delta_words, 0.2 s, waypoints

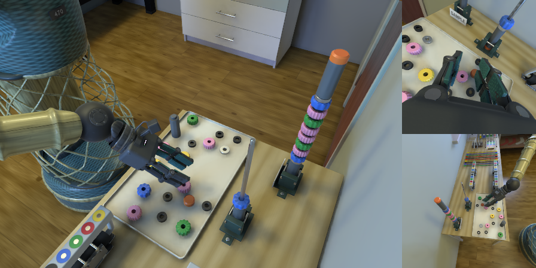R -61 571 380, 76 64 -12, -15 -1 -99, 39. Camera 663, -1 75 66, 100 2 0

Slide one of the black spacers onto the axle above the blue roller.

R left 27 down 16 away 27 tipaway 1 cw 1
